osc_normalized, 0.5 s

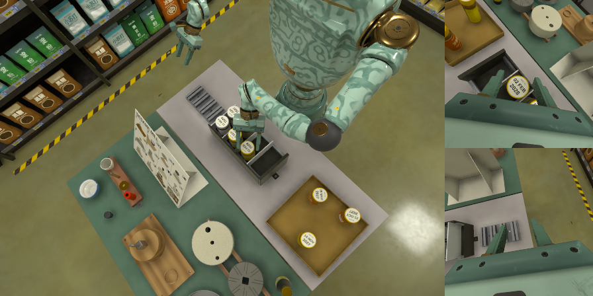R 410 -367 216, 64 1 -77, 1 -100 0, 50. L 466 115 198, 49 43 -76, 66 -75 0, 61. Base. Camera 656 395 1173, -11 -33 -94, -76 64 -13

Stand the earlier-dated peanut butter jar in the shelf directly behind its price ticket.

[0.000, 0.000, 0.000, 0.000, 0.000, 0.000, 0.10, 0.097, 0.643, -0.013, -0.147, 0.204, -0.301, -0.11, 0.000, 0.000, 0.000]
